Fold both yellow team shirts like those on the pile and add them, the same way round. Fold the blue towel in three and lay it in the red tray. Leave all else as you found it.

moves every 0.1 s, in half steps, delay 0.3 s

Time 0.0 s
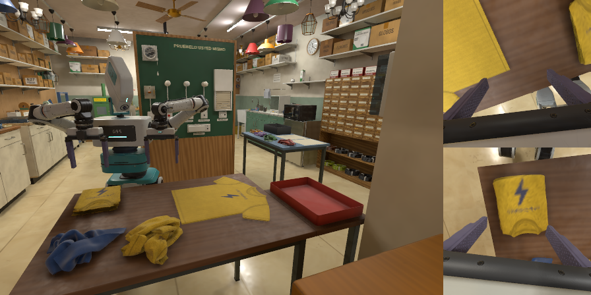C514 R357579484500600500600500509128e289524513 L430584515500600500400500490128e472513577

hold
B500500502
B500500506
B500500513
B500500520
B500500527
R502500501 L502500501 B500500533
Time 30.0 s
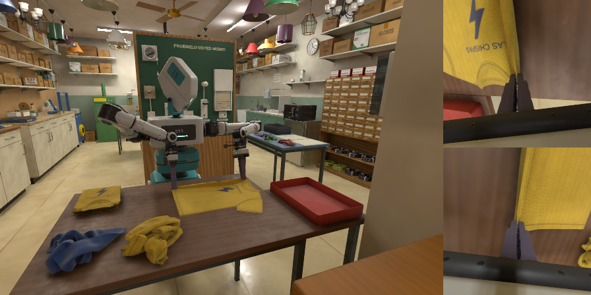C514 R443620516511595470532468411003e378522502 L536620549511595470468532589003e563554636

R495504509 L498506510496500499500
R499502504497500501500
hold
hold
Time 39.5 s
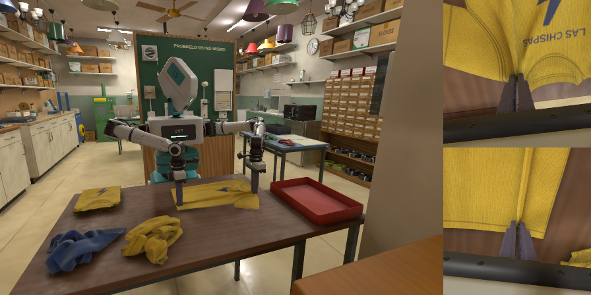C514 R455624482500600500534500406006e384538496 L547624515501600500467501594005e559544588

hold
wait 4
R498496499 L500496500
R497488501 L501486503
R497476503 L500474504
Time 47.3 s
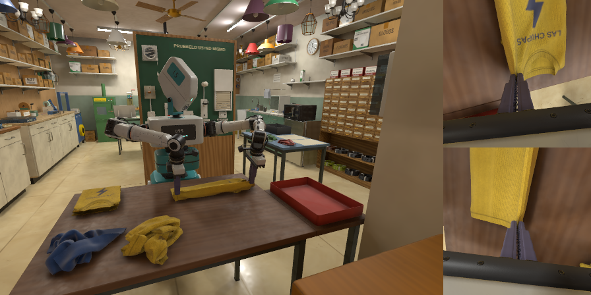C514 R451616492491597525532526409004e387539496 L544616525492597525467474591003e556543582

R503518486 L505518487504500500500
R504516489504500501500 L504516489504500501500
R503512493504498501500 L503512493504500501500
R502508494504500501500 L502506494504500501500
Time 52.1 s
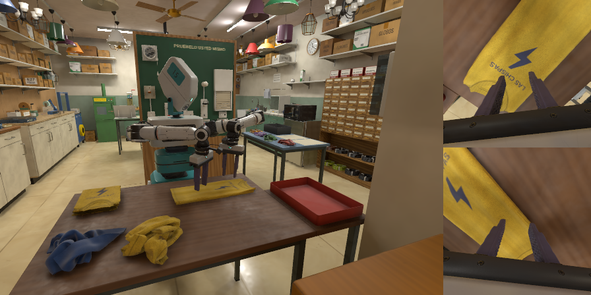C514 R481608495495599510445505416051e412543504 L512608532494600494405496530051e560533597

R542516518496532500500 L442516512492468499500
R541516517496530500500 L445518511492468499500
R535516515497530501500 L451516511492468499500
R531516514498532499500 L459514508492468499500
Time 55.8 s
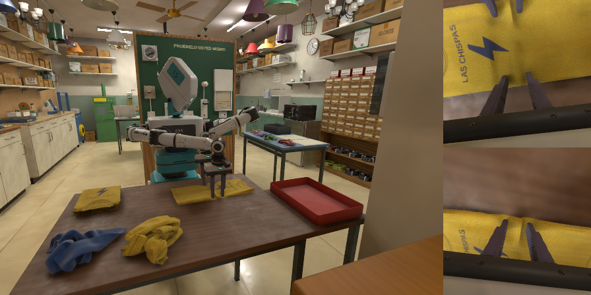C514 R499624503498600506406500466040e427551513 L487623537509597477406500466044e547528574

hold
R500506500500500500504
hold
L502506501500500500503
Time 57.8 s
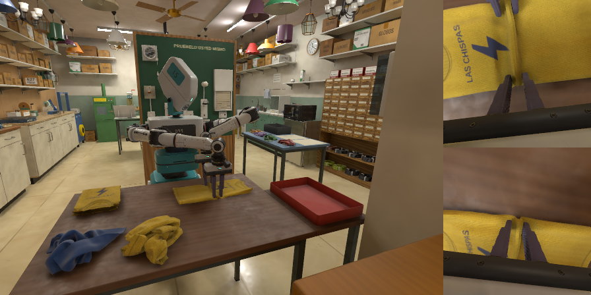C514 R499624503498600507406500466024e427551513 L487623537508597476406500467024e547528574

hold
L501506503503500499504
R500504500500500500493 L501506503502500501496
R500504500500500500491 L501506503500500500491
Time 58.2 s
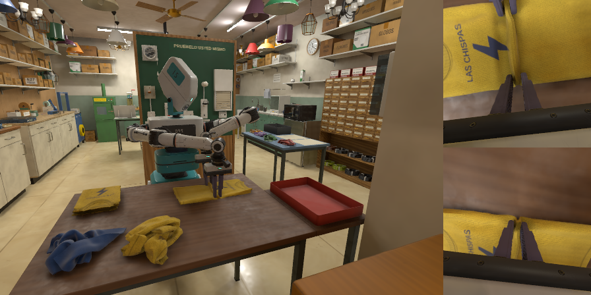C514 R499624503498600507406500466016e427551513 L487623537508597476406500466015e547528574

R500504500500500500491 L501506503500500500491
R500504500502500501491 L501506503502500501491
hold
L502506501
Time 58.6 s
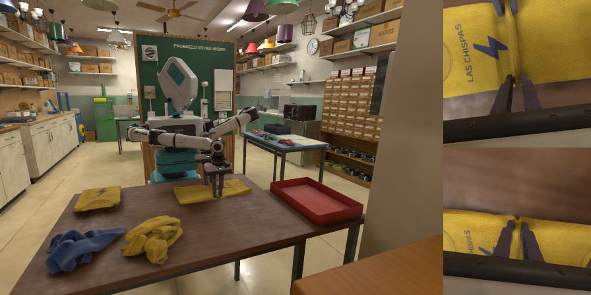C514 R499624503498600506406500466019e427551513 L487623537509597476406500466019e547528574

R500504500500500500497 L502506501503500499496
R502504501500500500497
L500504500500500500500
R500504500500500500497 L502504501500500500504
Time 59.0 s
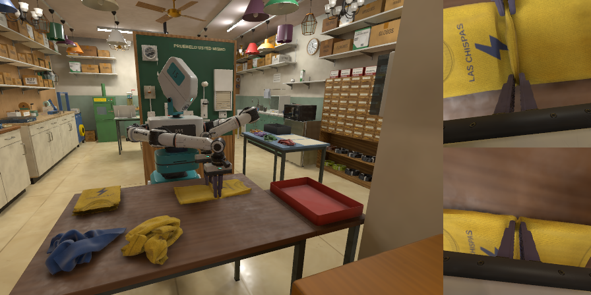C514 R499624503498600507406500466010e427551513 L487623537508597477406500467011e547529574

L502506501500500500508
hold
hold
L502504501502500501490
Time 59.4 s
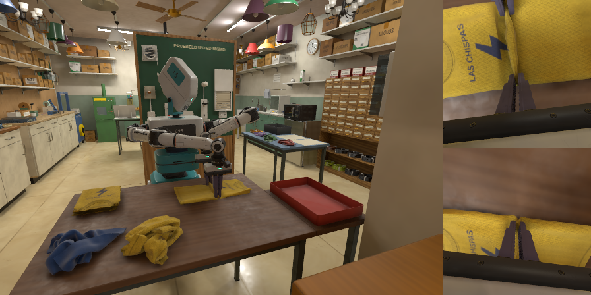C514 R499624503498600507406500466008e427551513 L487623537509597477406500467007e547529574

hold
hold
hold
hold
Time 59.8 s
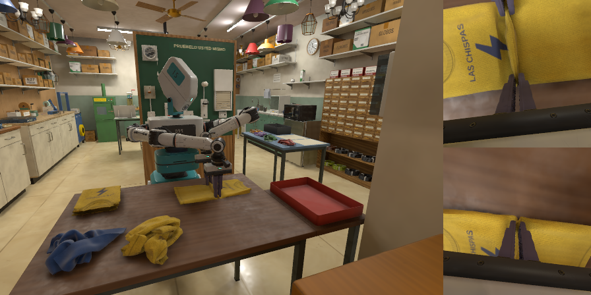C514 R499624503498600507406501466008e427551513 L487623537508597477406500467008e547529574

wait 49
R500502500 Le494492498
R500492500e503490503 L500494500e495484496
R500476500e503474503 L500478500e499474497
R501460498e503460503 L500460500e500462500
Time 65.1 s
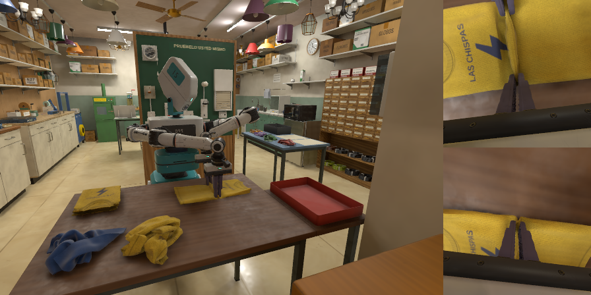C514 R499623503498600507406501466008e427551513 L487623537508597477406500467006e547528574

R500448500e501452503 L499448502e500452504
R500450500e502454501 L500450500e500454504
R500456500e502458501 L500456500e501458503
R500462500e502462501 L500462500e501462498
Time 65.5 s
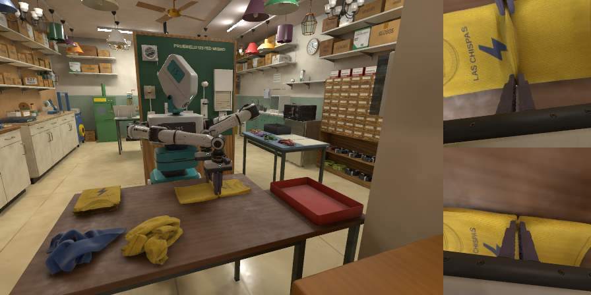C514 R499617503498600507406500466007e427543513 L487617537508597477406500467006e547520574

R500460500e502460501 L500460500e501460498
R500460500e502458501 L500460500e499458497
R500466500e502462501 L500466500e500460496
R500482500e502476501 L500482500e498476495
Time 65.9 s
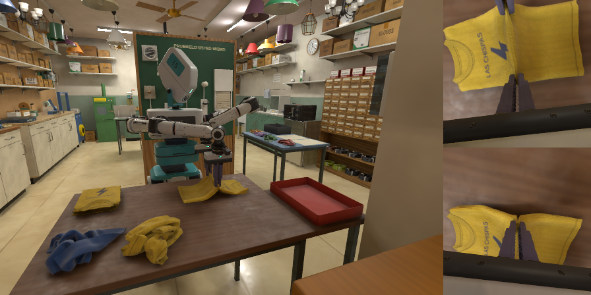C514 R499607503498600507406500466007e427534513 L487607538508597477406500467006e547511574

hold
hold
hold
hold
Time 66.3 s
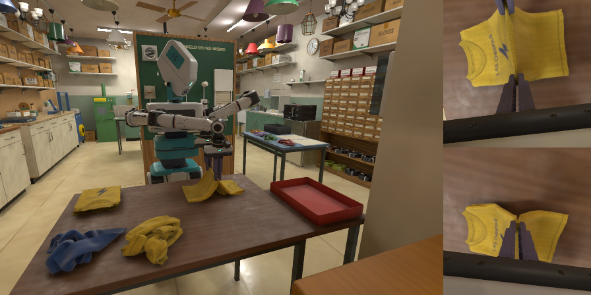C514 R499602503498600507406500466007e427528513 L487601538508597477406500467006e547505574

hold
R500494500 L500494500
R498488499500502500500 L500488500500502500500
R498478499 L500478500
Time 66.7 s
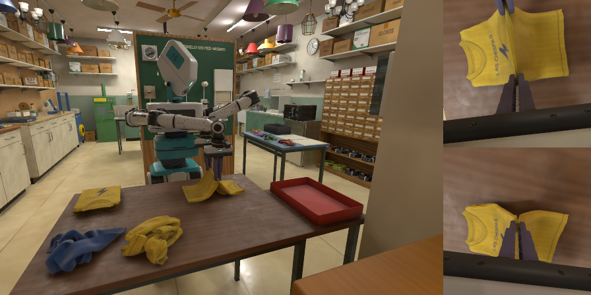C514 R499602503498600507406500466007e427528513 L487601538508597477406500467006e547505574

R498470499500502500500 L500470500500502500500
R498462499500504500500 L500462500500502500500
R498456499 L500458500500502500500
R498452499 L500454500500502500500
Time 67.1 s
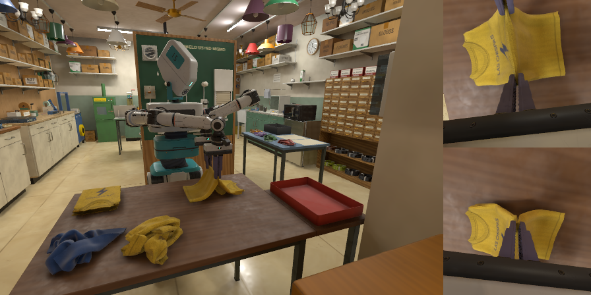C514 R499597503498600507405500467007e426526513 L487597537508597477405500468006e547503576

R496452499500502500500 L500452500500502500500
R497452497 L500452500500504500500
R496452499499502502500 L498454499
R496458499499502502500 L500458500500502500500e497478518
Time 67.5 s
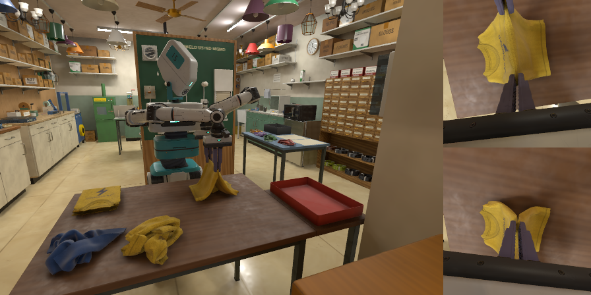C514 R498588503498600507405501469007e426522513 L487588537508597477405500469006e548500579

R494462498500504500500 L500464500500504500500
R492466493501512496500 L500468494501510496500
R492470488502518494500 L504470491500518494500
R487470482502522494500 L506470483501522492500
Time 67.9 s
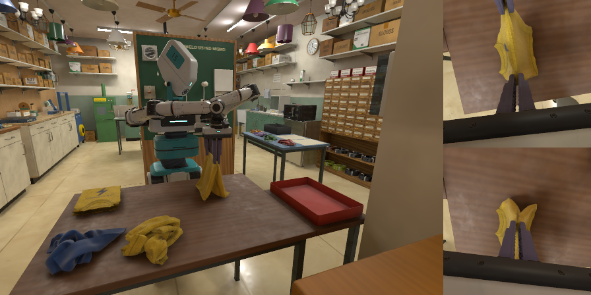C514 R497578502498600506404500471007e425516514 L487578538507597477404500472006e548495585

R485470477500522494500 L509470476501522492500
R481470471501522492500 L509470469501522492500
R476470467501522492500 L511470466500524494500
R473470464500522494500 L512470462500524494500
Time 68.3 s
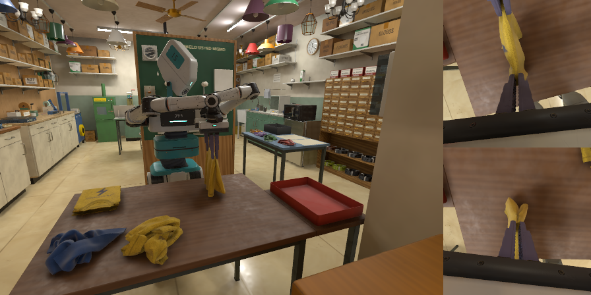C514 R495571498504600507401505486007e420512511 L488571534509597476401505486006e547494585

R474470462502522494500 L515472459501522492500
R474472460503522493500 L515472459501522492500
R474476460501522492500 L514474458499522491500
R475478463500522494500 L513476460498522493500e492496493
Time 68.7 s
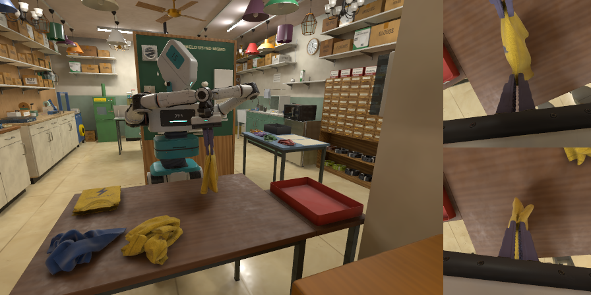C514 R489564491510599506401510503007e411509506 L491565526509597476401511503006e547494584

R477480466500522494500 L512480462500522494500e492496493
R481482470500522494500 L512482468501522492500
R484486475502522494500 L510486474499524491500
R489490483502522494500 L507490481499524491500
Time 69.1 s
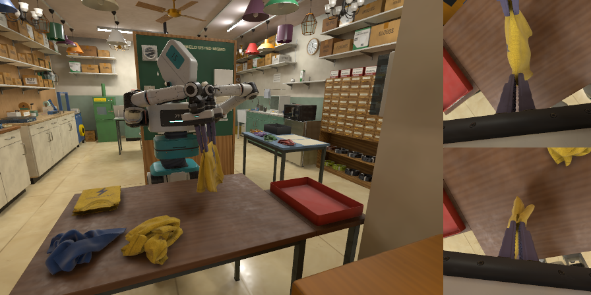C514 R484559482517598505403516519007e403508503 L494559517510596474403515520006e545494582

R493494489500522494500 L505494487500520494500
R498498495500514496500 L502498494500512496500
R499498497 L501500498
L500500500500502500500
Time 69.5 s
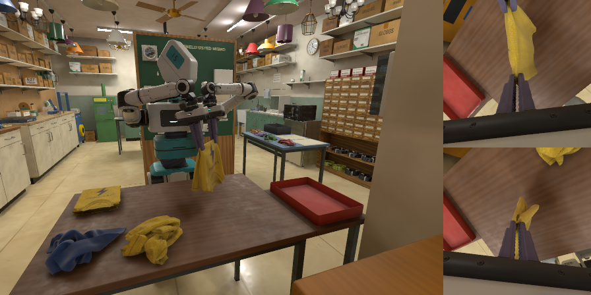C514 R481557478522597502409520535007e397507502 L495557513511596473409521535006e544494580

R500500500
hold
hold
hold
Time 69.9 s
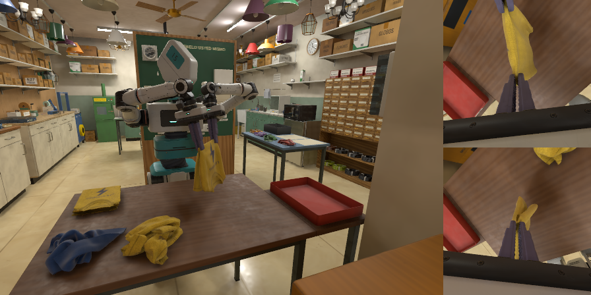C514 R481557478523597502409521537007e397507502 L495557512511595473410521538006e545494580

hold
hold
hold
hold
hold
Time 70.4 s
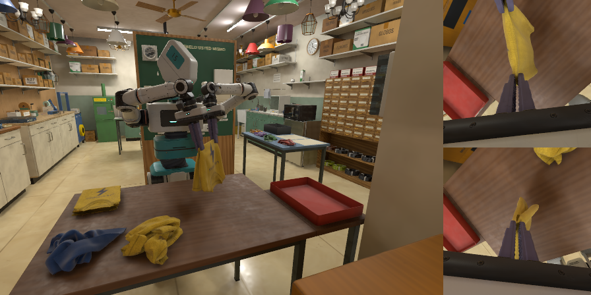C514 R481557478523597502409521537007e397507502 L495557512511596473410521537006e545494580

B500500494
B500500484
B500500472
B500500462
R496500499 L498500499 B500500452
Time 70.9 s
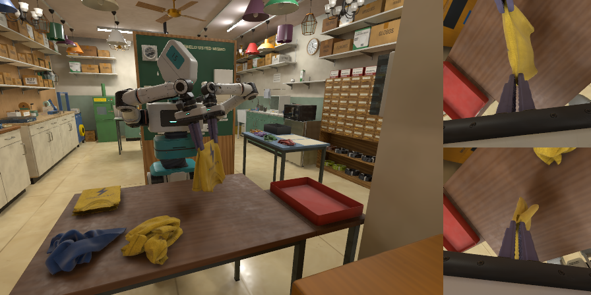C514 R480557478523597501410521538007e394507502 L494557512511596472410521538006e544494578

B500500444
L498500499 B500500437
L498500499 B500500431
B500500426
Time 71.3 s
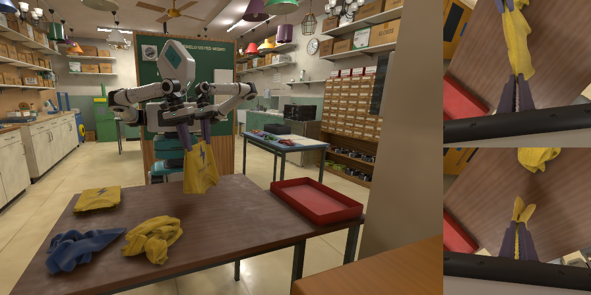C514 R463557472523597499415521549007e380507508 L482557504507596471416521549006e539494562

B500500423
B500500421
B500500422
B500500424
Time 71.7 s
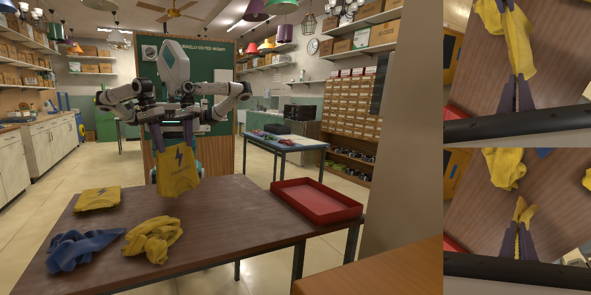C514 R434557467522597494428521566007e360507521 L459557495501596471428521566006e526494538

B500500427
B500500431
B500500437
B500500445
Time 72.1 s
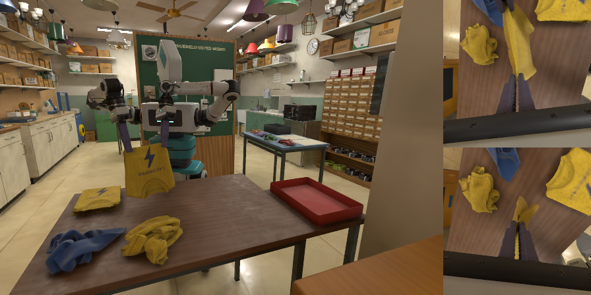C514 R401557470520597489445521581007e342507539 L432557490494596471446521581006e508494517

B500500454
B500500463
B500500473
R503500499 B500500484
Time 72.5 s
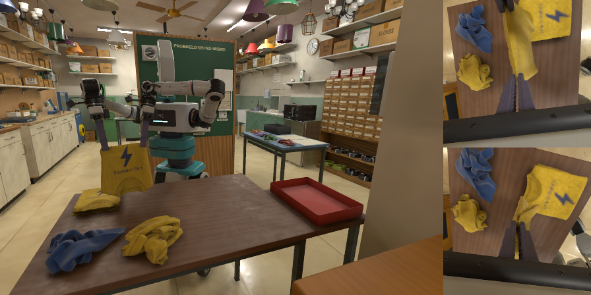C514 R377557477518597485461521590007e332507554 L411557491489596472461521590006e492494505

L504500500
hold
hold
hold
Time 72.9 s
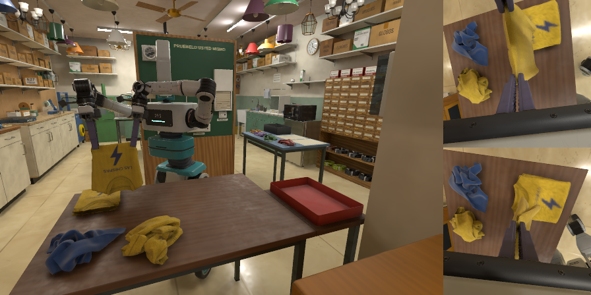C514 R368557481517597484467521592007e329507560 L403557493487596473468522592006e486494501

hold
hold
hold
hold
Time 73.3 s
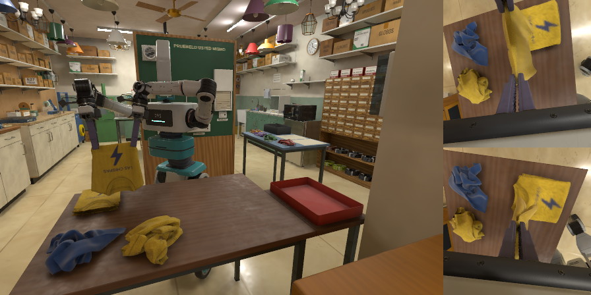C514 R368557480517597484467521592007e329507559 L403557493487595473468521592006e487494501

hold
hold
hold
hold
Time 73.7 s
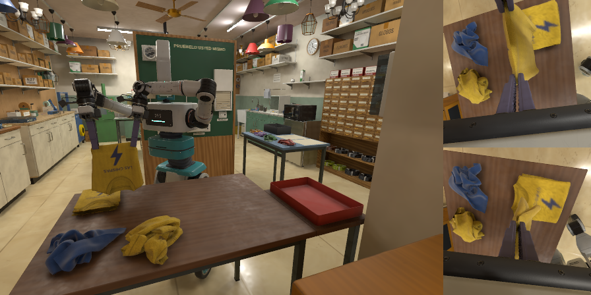C514 R368557480517597484467521592007e329507559 L403557493487595473468521592006e487494501

hold
hold
hold
hold
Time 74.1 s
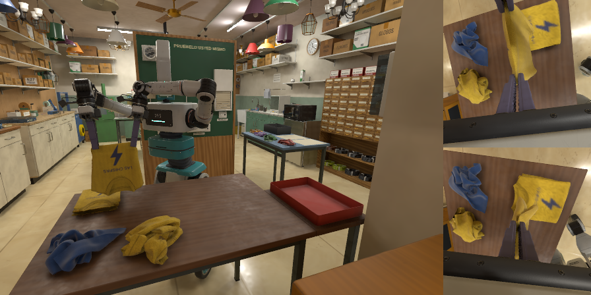C514 R368557480517597484467521592007e329507559 L403557493487595473468521592006e487494501

hold
hold
R498500495494500498500 L498500495494500498500
R496500488491500496500 L494500487491500496500
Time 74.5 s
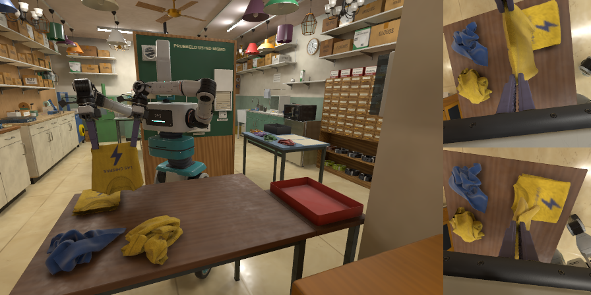C514 R368557480517597484467521592007e329507559 L403557493487596473468521592006e487494501

R489502477489500496500 L491500478489500496500
R486502469489500496500 L488502470489500496500
R482502461489500496500 L484504464489502496500
R479502458489500496500 L479502458489502496500
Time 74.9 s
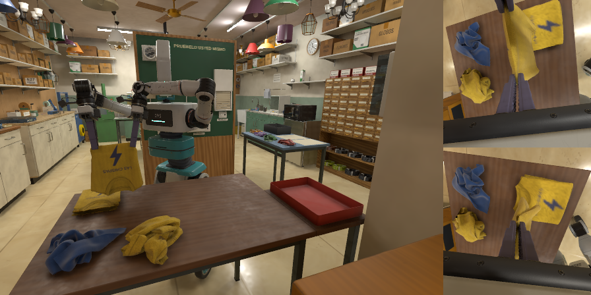C514 R368557479518596480467525591007e327508560 L403557491489594469468526591006e484494502

R479504454489500496500 L477502453486500497500
R480506452489500496500 L478504451486500497500
R478506451486500497500 L477506453488500498500e472498500
R477506453486500497500 L479506454489500496500
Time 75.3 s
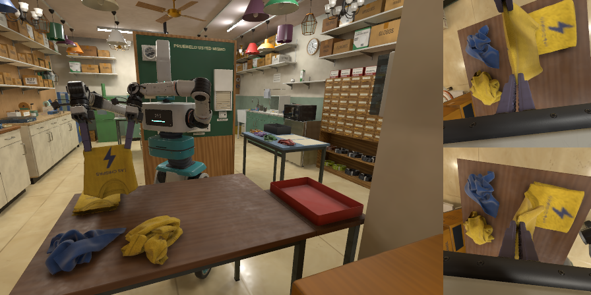C514 R364558470521594472468534589007e328511559 L399558483492592462469534589006e478494501

R480506456489502496500 L480504456487500495500
R483506460489502496500 L482506461486500497500
R489508468489500496500 L487508467488502498500
R491508473488500498500 L490510475488502498500
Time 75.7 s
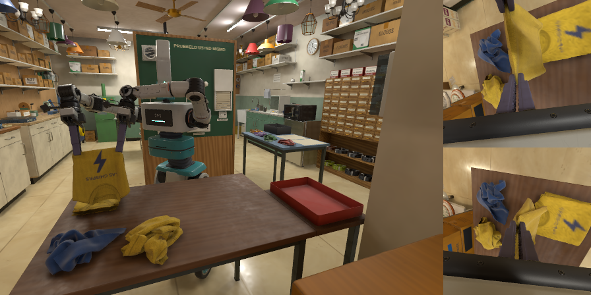C514 R359559460524590464469542585007e330514556 L394559472495589454470543585006e472494501

R493514480490500498500 L494514481493500497500
R497522486494500498500 L497520486494500498500
R498528489496500499500 L498528489
R500532489496500499500 L497534490496500499500
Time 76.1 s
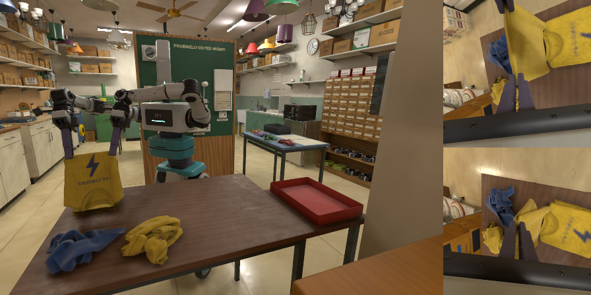C514 R356561453526586457470549582007e330517555 L391561466496584447472550582006e468496500

R498530493 L498530493496500499500e490506498
R497524497496500499500 L499522497
R496516505 L498514506
R495508513 L495508513498500499500
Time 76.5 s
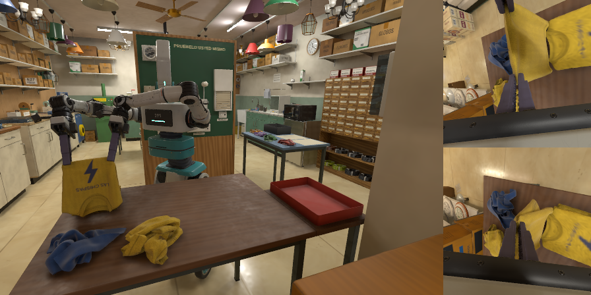C514 R356568451527585455471552580007e329521555 L391568463498583445472553580006e466498499

R493504525 L491504524
R488502532 L490504533
R487502536 L487504536
R487504536 L487506536
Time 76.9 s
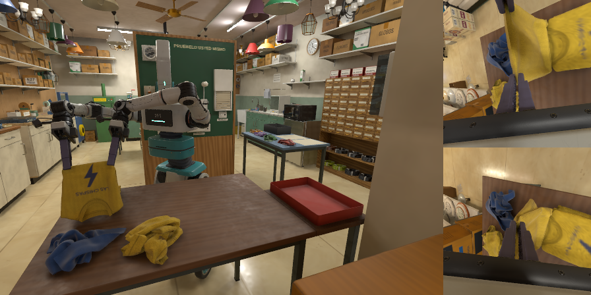C514 R355571452528584454471553580007e324523558 L390570465498583444472554580006e464498499

R487510536 L489510534
R487516536 L489516536
R487524536 L487524536
R486530537 L484530537
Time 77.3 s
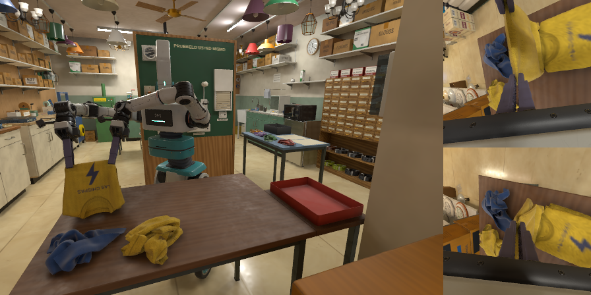C514 R352572460528584453471553579007e315523565 L387572473498582443472554579006e461498500

R487530536498500499500 L487530536498500499500e469502508
R488528532 L488528532
R491522524 L491522524
R494516515501500498500 L494516515
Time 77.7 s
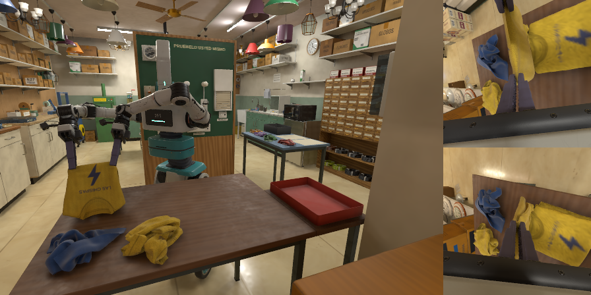C514 R349577468528584453471554579007e308525572 L384577480498582443472554579006e454499501

R497508507 L497508507
hold
L500500500498500499500
hold
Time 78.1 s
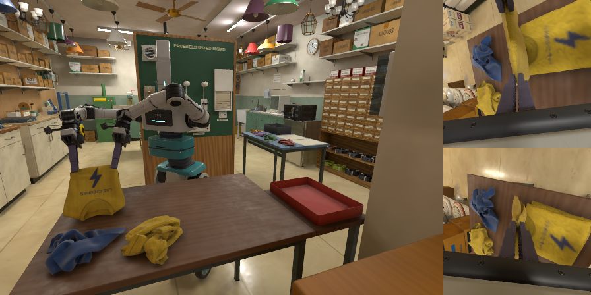C514 R348581472528583453472554579007e305526576 L383581485498582443472554579006e451500502

hold
hold
hold
hold
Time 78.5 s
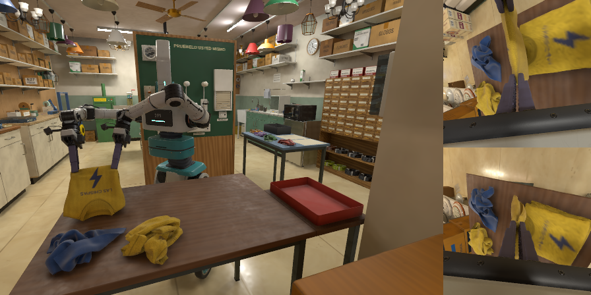C514 R348581473528583453472554579007e305527576 L383582485498582442472555579006e451500502

R499504504 L499504504
R496510509 L496508509
R491518518 L493516519
R488524526 L491524524
R488530532 L489530530
R487532534 L487534536
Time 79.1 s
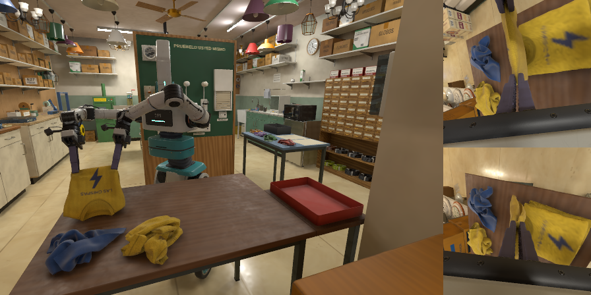C514 R347583474528583453472554579007e304527577 L382583486498582442472555579006e450501502

R487536536 L486536537
R484536537 L484536537
R485534535 L485534533e467514513
R485532533 L488532532
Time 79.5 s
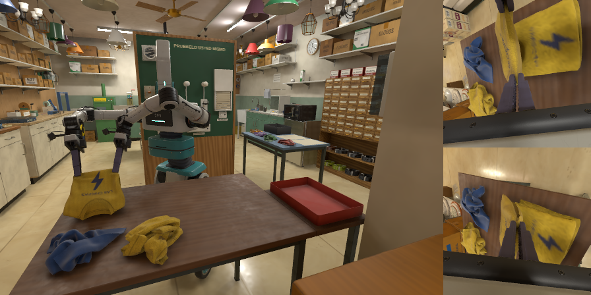C514 R344590482528583453472554579007e300531584 L379591494498582442472555579006e442505504

R488532532 L488532532
R489532530 L488532532
R486534531 L488534532
R486534531e490504526 L486534531
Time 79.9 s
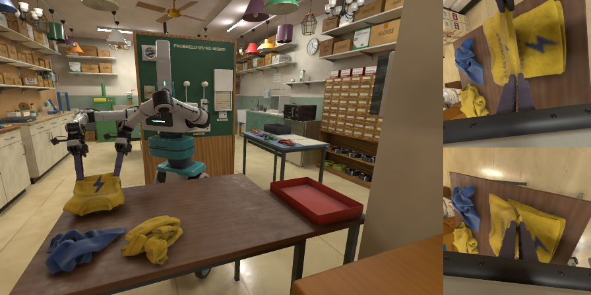C514 R341598489528583453472555579007e296534591 L376598502498582442472555579006e435509507

R486532531 L487534529
R487532529 L489532530
R489530528 L489528528
R492526522 L490524522
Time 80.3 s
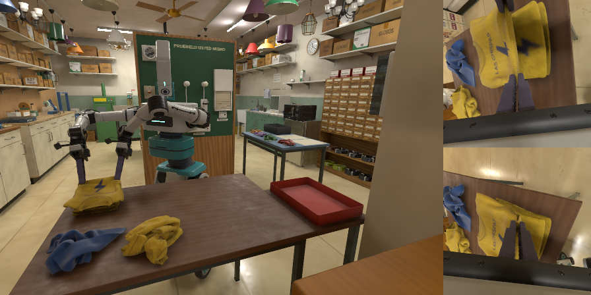C514 R338605496528583452472555579007e294535598 L373605508498582442472555578006e428514510

R492518516 L492518516
R496512511 L496512511
L498506506
hold
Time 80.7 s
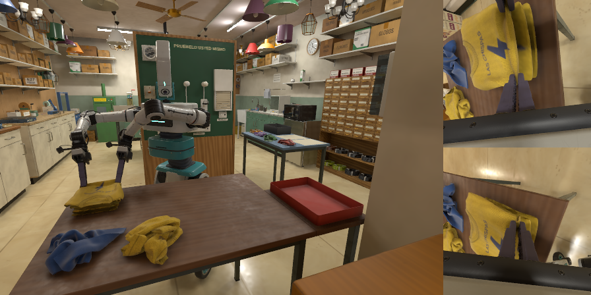C514 R336610501528583452472555579007e293538602 L371611513498581442472555578006e424518512

hold
hold
R499500502500500500503 L499502502502500501510
L499500502502500501504e499492502
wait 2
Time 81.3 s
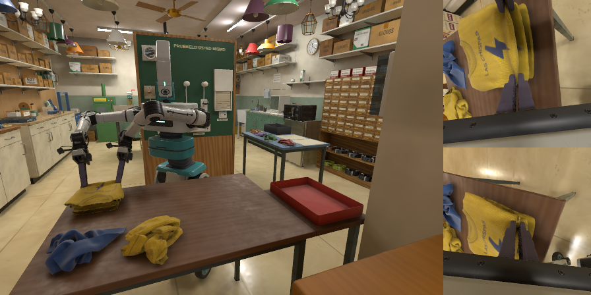C514 R336611501528583452472555579007e293538603 L371611514498581442472555578006e423519513

R500500500500500500497
hold
hold
R498500499500500500509
